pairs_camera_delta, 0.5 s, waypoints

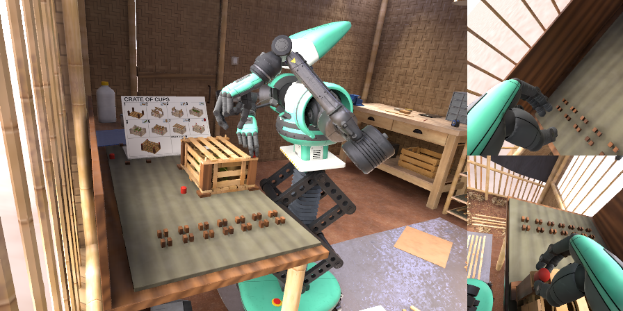R 77 -12 1141, 9 95 29, -9 30 -95, 16, tips 15 30 124, 25 60 125, 6 62 125, -10 43 56, -22 42 51. L -2 -84 798, -7 94 32, 99 3 15, 25, tips 15 -27 125, 23 -67 125, 7 -66 126, -10 -40 66, -21 -39 59. Base. Camera 512, 8 -94 -32

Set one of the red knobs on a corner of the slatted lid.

R: position x=+1 y=-15 z=-7 rotation rx=+0.1 ry=-0.3 rz=+0.9 grip=+15 thumb thumb_x=+0 thumb_y=-7 thumb_z=+0 index index_x=+0 index_y=+9 index_z=+0 middle middle_x=+0 middle_y=+7 middle_z=+0 ring ring_x=+0 ring_y=-3 ring_z=+5 little little_x=+0 little_y=-2 little_z=+4 | L: position x=+0 y=+0 z=+0 grip=-1 thumb thumb_x=+0 thumb_y=+0 thumb_z=+0 index index_x=+0 index_y=+0 index_z=+0 ring ring_x=+0 ring_y=+0 ring_z=+0 little little_x=+0 little_y=+0 little_z=+0 | base forward=+0 left=+0 turn_left=+0.0
